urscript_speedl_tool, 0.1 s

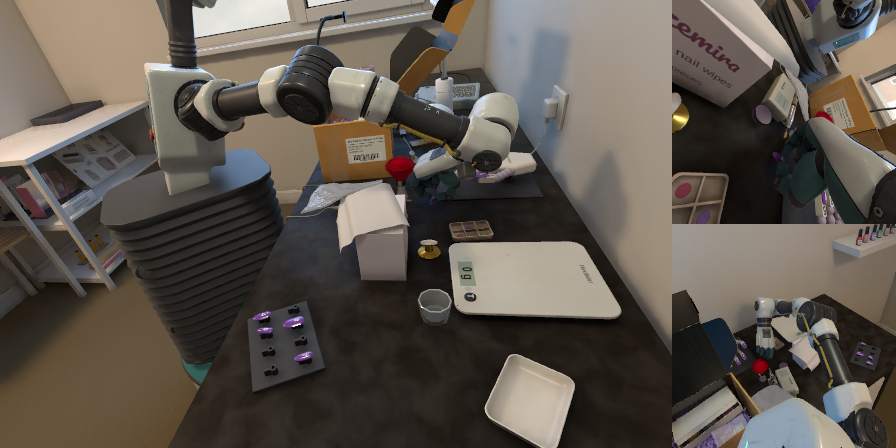R 151 414 680, 9 97 24, -87 -4 49, 1, tips 18 34 107, 19 57 109, 7 44 65, -10 42 58, -22 41 52. Base. Camera 1195, -9 55 83, 99 16 0

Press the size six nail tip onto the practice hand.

speedl(in_tool([-0.036, -0.009, -0.057, 0.09, 0.09, 0.41]), a=5)
rq_move(255)
set_thumb([0.000, 0.000, 0.000])
set_index([0.000, 0.000, 0.000])
set_middle([0.000, 0.000, 0.000])
set_ring([0.000, 0.000, 0.000])
set_little([0.000, 0.000, 0.000])
set_base([0.000, 0.000, 0.00])
